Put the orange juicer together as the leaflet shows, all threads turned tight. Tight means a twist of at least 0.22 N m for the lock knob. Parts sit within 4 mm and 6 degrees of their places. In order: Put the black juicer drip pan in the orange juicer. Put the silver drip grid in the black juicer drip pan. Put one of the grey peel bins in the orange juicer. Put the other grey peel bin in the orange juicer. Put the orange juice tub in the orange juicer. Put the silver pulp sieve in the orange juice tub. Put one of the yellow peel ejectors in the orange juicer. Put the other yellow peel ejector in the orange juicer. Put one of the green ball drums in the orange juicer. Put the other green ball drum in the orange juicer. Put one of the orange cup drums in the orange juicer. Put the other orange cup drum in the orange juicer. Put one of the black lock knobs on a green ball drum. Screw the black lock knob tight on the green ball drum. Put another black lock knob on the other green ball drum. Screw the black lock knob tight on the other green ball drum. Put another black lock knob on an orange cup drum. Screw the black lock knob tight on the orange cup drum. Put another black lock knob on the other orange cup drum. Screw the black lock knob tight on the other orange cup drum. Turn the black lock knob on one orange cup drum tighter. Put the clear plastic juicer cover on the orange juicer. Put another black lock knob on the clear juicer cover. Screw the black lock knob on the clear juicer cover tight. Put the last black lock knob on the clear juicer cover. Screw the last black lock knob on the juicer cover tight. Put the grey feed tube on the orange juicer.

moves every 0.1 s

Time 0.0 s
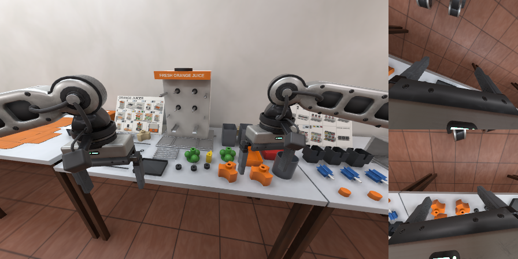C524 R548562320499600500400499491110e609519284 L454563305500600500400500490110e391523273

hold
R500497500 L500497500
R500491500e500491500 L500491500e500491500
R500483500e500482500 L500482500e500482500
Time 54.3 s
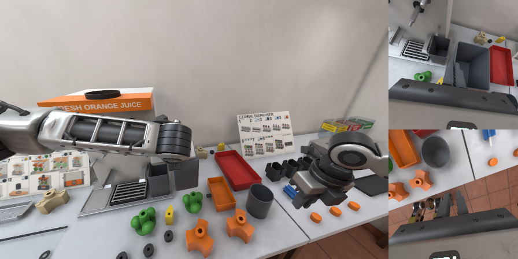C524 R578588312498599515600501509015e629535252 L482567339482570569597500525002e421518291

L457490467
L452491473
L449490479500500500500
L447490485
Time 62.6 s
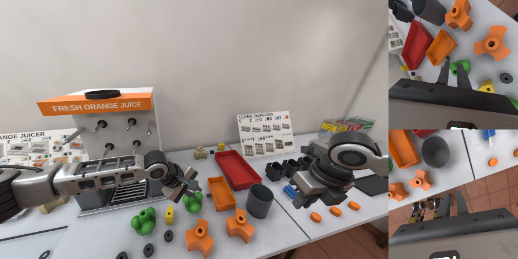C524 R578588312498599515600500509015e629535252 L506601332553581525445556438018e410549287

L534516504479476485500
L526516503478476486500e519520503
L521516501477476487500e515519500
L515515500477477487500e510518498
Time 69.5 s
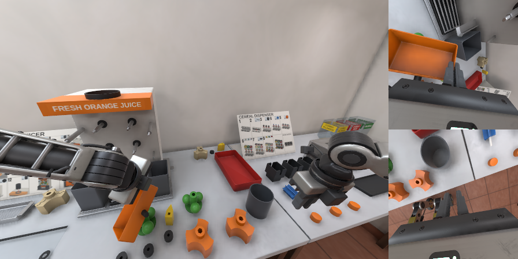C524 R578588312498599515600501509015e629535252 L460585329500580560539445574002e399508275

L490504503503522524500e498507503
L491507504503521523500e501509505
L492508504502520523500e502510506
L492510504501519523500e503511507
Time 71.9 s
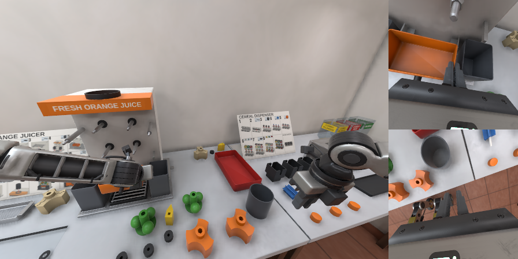C524 R578588312498599515600501509015e629535252 L446599353484571568597500523002e401525282

L495500523500500500500
L495500522
L496500517
L497500511
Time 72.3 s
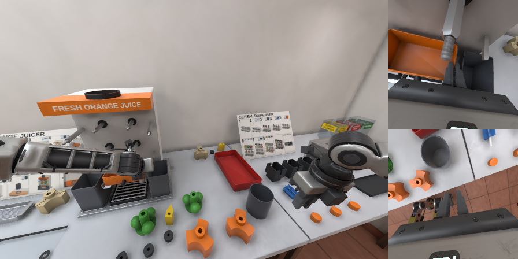C524 R578588312498599515600501509015e629535252 L444599362484571568597500523002e404526284

L499499506
L499499502
hold
hold
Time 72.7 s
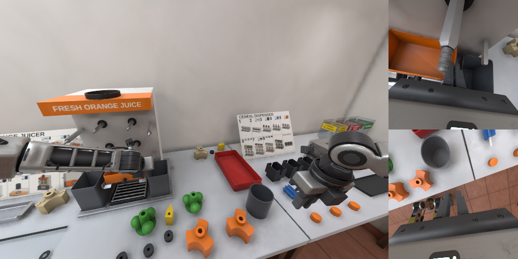C524 R578588312498599515600501509015e629535252 L443599364484571568597500523002e404526284

L500500500500500500518
hold
hold
hold
L500495497
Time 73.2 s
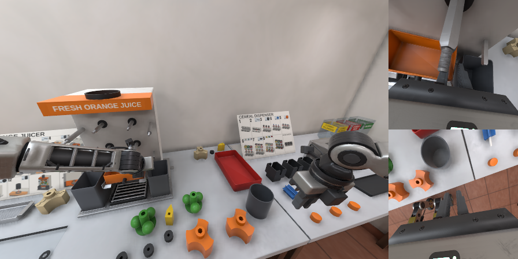C524 R578588312498599515600501509015e629535252 L443599364484571568597500523020e404526284

L502486491
L504479484e495484493
L506479476
L506484469501496497500
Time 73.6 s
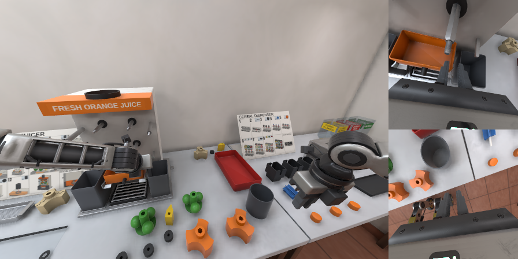C524 R578588312498599515600501509015e628535252 L445591355484571569597499524020e401520281

L504491465502490491500
L501495469504484484500
L497497479506479479500
L493499488506476477500
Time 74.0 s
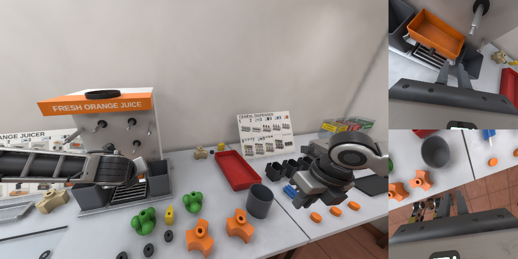C524 R578588312498599515600501509015e629535252 L445588344484570569585474546020e395522276

L492499493506475476500
L491499495506475476500
L490499495507475476500e490510491
L489499495507476476500
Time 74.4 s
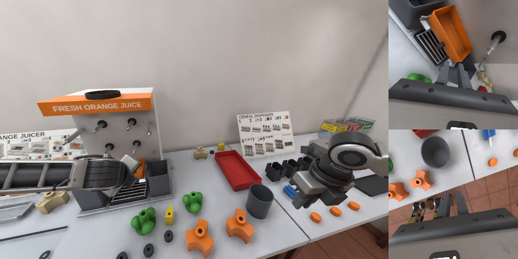C524 R578589312498599515600501509015e629535252 L441588341483569570547443567020e390528272

L487499495507476475500
L485500494507476475500
L484500494506476475500
L483500495506476475500
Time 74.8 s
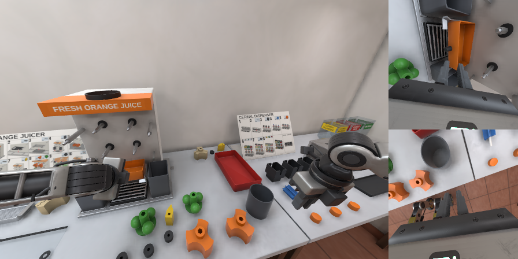C524 R578589312498599515600501509015e629535252 L435588339484569571498428569020e384533265

L481500495507476476500
L479500494507476476500
L477500494507476475500
L476501494507476475500
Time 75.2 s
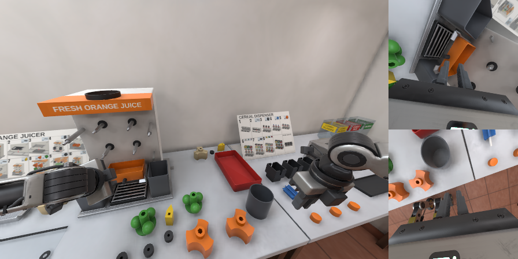C524 R578589312498599515600501509015e629535252 L425588336483567572449432552020e378538256

L476501495507477475500
L475501495507477475500
L474501495507477475500
L474502495507477475500
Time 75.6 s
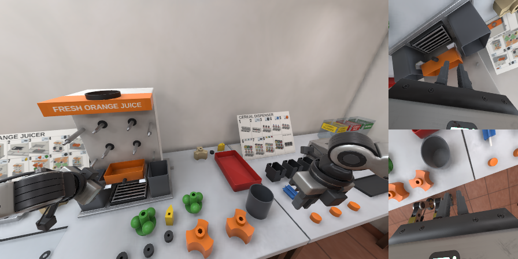C524 R578589312498599515600501509015e629535252 L414588334483566573414454521020e374540245

L473502495506477474500
L472502496506477474500
L472501496507477475500
L472502496507477475500
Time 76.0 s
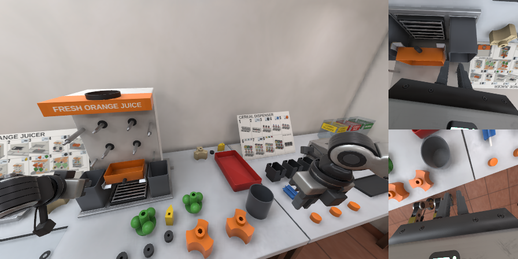C524 R578589312498599515600501509015e629535252 L404589333483566573402485490020e372540234

L471502496507477474500
L470503497507477474500
L470504497507477474500
L471504497507477474500
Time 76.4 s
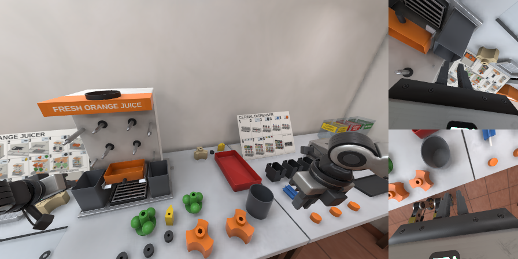C524 R578589312498599515600501509015e629535252 L390591331482564574416530455020e371539226

L472505497507478474500
L472506498507478475500
L472507499507477474500
L472508500507478474500
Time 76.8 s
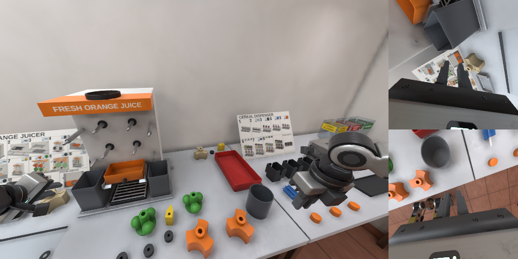C524 R578589312498599515600501509015e629535252 L378593330482563575453562437020e371538222

L472509499507478474500
L472510499507478474500
L473510500507478474500
L474511501507478473500
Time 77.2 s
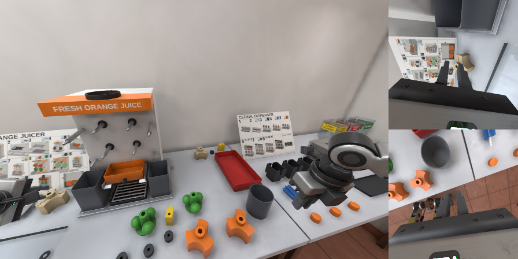C524 R578589312498599515600501509015e629535252 L365598330482562576502578437020e371538221

L475511501507478473500
L474511501507478474500
L475512500507479474500
L475512501508479474500
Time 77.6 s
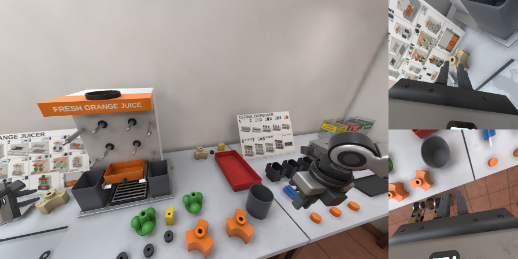C524 R578589312498599515600501509015e629535252 L354603330482561577551573454020e371539222

L476512501507478473500
L477513501507479473500
L477513500507479474500
L478512501507480475500
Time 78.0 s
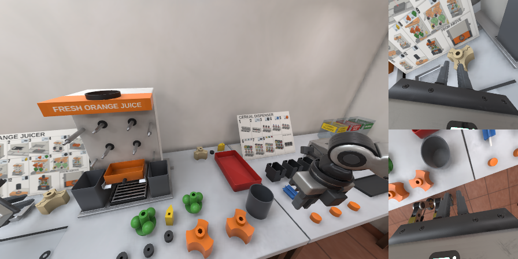C524 R578589312498599515600501509015e629535252 L345608331482560578586548483020e371541226

L480510501506483478500
L483510501505485480500
L482511501505484480500
L481514501506484479500
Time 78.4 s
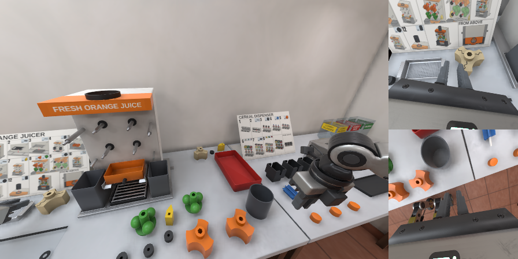C524 R578589312498599515600501509015e629535252 L338612331481560578597524505020e372545229

L479515500506485480500
L479516500504489486500
L483514501502493492500
L491509501501497496500
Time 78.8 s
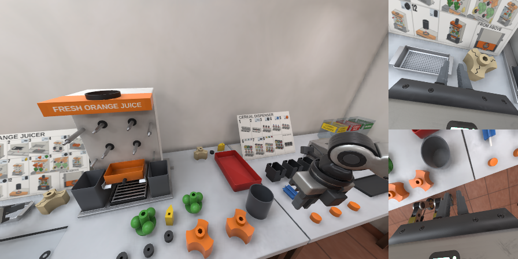C524 R578589312498599515600501509015e629535252 L329619331481559579597501523020e374554234

L497503500
hold
hold
L498510503500500500510e505514505
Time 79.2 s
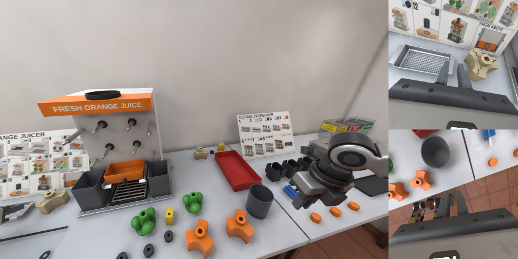C524 R578589312498599515600501509015e629535252 L328620331481559579597500523020e374555234

L497520507e510525512
L499525507
L499518506
L499510503
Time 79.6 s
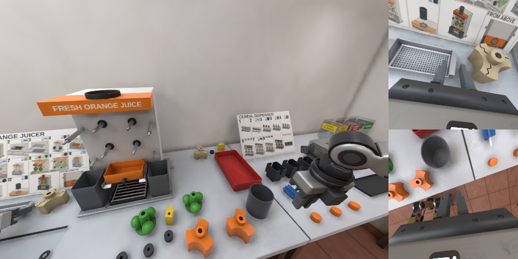C524 R578588312498599515600501509015e629535252 L328628334482559579597500523030e378564240

L500504501
hold
L500500500
hold
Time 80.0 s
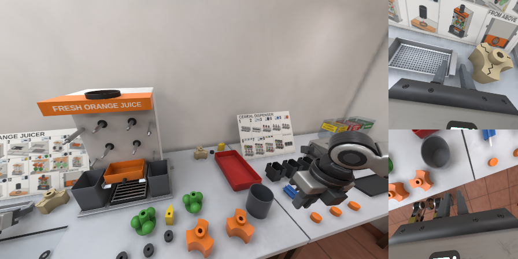C524 R578588312498599515600501509015e629535252 L327629334481559579597500523030e379565241

L500500500500500500470
hold
hold
hold
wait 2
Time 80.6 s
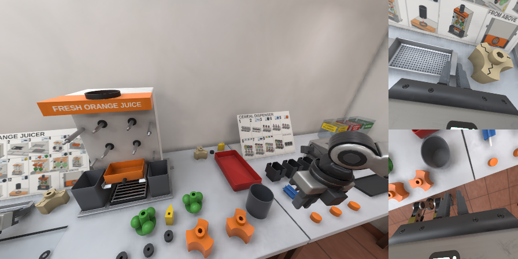C524 R578588312498599515600501509015e629535252 L328629334481559579597500523014e379565241

L500482500500501502500
L502465500499503505500
L506459497497509513500
L512465496495516521500
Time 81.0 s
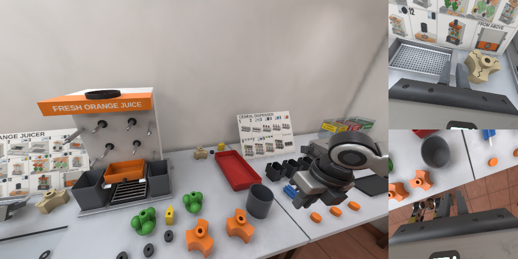C524 R578588312498599515600501509015e629535252 L329617334481559579598510517014e374555235

L514472496494520526500
L514478496494521527500
L515482496494521527500
L515483496493521528500
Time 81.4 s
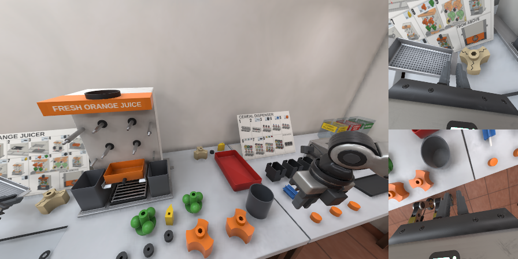C524 R578588312498599515600501509015e629535252 L335607332481559579587547485014e372546228

L516483496493521528500
L516483495494520528500
L517484495494520527500
L519484495494521527500
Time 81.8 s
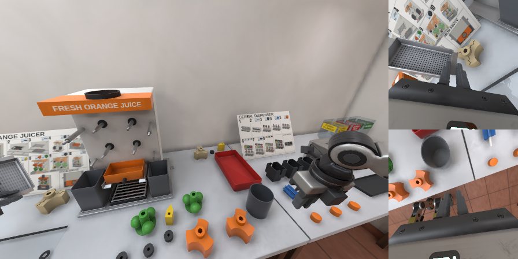C524 R578588312498599515600501509015e629535252 L342600330481559579552574457014e371540223

L520484495493521528500
L521485494493520528500
L522485494494520528500
L523486494494521528500
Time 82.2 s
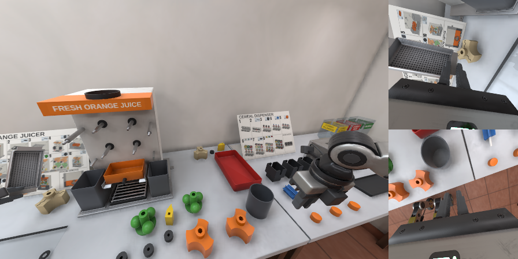C524 R578588312498599515600501509015e629535252 L350594328481559578509581441014e371535218

L524487494494521527500
L526488495494521527500
L526488496494520527500
L527488496494520527500
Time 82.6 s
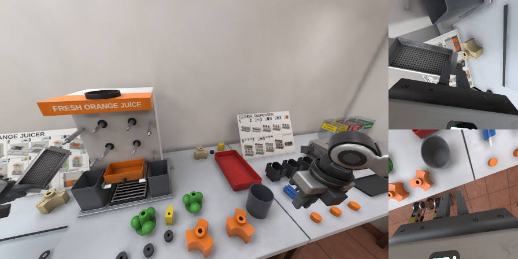C524 R578588312498599515600501509015e629535252 L362588325481559579453565440014e372531214

L528488497493521527500
L528488498494521528500
L528490498494520528500
L530491499494520527500
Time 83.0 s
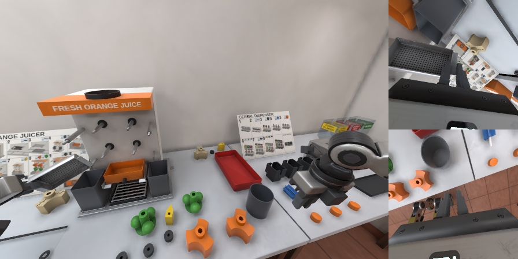C524 R578588312498599515600501509015e629535252 L374584324481559579415531456014e372529213

L531490501494521527500
L531491501494521527500
L531492501493520527500
L531493502493520527500
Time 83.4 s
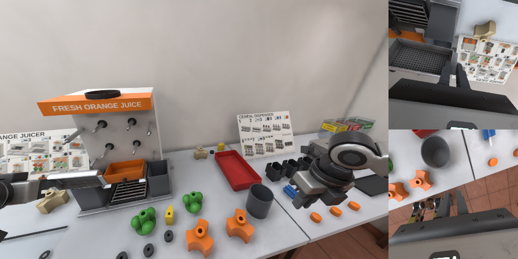C524 R578588312498599515600501509015e629535252 L388580324481559578402489484014e372531216

L531494503494521527500
L530495504494521527500
L529495505494521527500
L529496505494521527500
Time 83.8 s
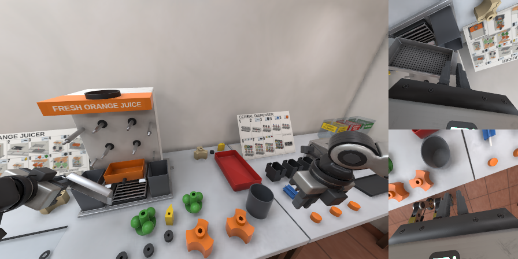C524 R578588312498599515600501509015e629535252 L401577326481559579415450517014e371538223

L529498506494520527500e501519523
L528499506494520528500e504518527
L527499507493521528500
L526501507493521527500
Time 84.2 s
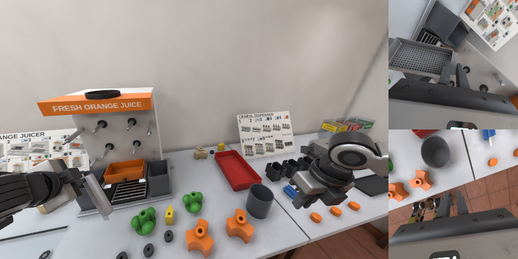C524 R578588312498599515600501509015e629535252 L413577328481559579451425544014e372547234

L525501508494521527500
L524501508494521527500
L523501509493520527500
L522501509493520527500
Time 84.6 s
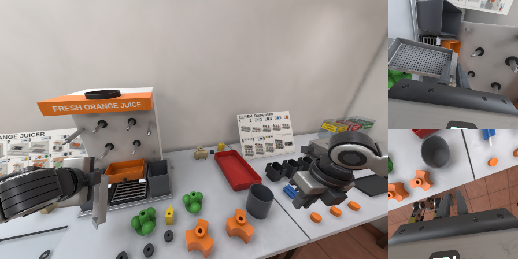C524 R578588312498599515600500509015e629535252 L423577332481559579500420560014e376552245

L521502508494521527500
L519502508494521527500
L517502509494520527500
L516502509494519526500
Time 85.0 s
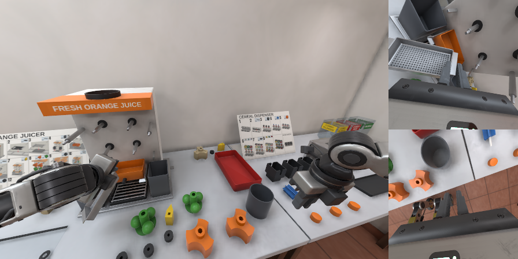C524 R578588312498599515600500509015e629535252 L431578336481559579549436559014e381554255

L515502508494519525500e510494519
L514502508494519525500
L513502509494518525500
L513503511494517524500
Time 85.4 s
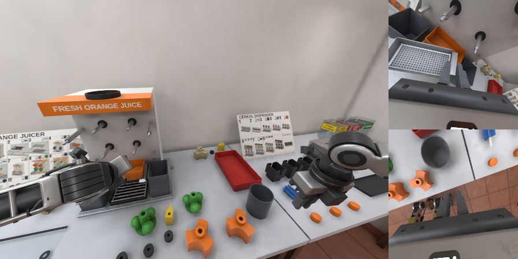C524 R578589312498599515600500509015e629535252 L438580339481559579582466545014e384552263

L513504515495516522500
L512506518495515520500
L509509524496512516500
L507511528497508511500
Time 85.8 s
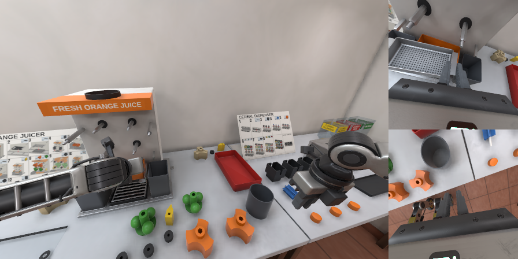C524 R578589312498599515600500509015e629535252 L442582348481559579596495527014e389551270

L504512530499504505500
L502511529
L501511526
L501509522
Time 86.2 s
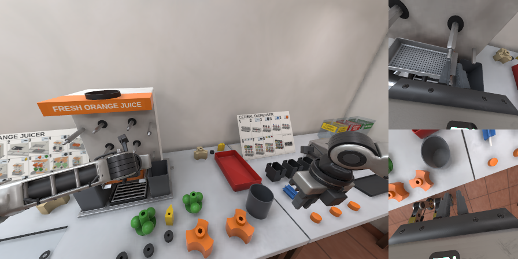C524 R578589312498599515600500509015e629535252 L444587359481559579597500524014e395553275

L501506514500500500500
L500502505
hold
hold
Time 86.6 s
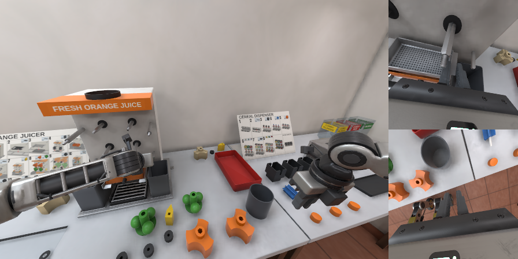C524 R578589312498599515600501509015e629535252 L444589364481559579597500524014e397553277

L499505500
L499510500500500501500
L500511499
L501509499
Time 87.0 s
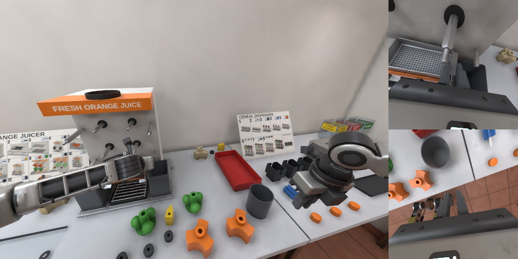C524 R578589312498599515600501509015e629535252 L444593364481559579597500524014e397555277

L500508500
L500507500
L500504500
hold
